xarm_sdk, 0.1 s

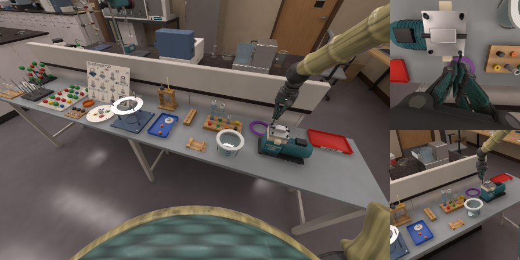R 720 -442 209, 5 -5 -100, 58 82 -2, 4. Base. Head 0 46. Camera 131 0 694, 70 0 -72, 0 -100 0
arm.set_servo_cartesian([719.9, -442.5, 208.7, -179.1, 4.1, 144.9])
arm.set_gripper_position(30)
base.move(0.0, 0.0, 0.0)
head.move(0.1, 45.9)

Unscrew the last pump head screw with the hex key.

arm.set_servo_cartesian([726.1, -424.8, 207.3, -180.1, 3.7, 172.8])
arm.set_gripper_position(0)
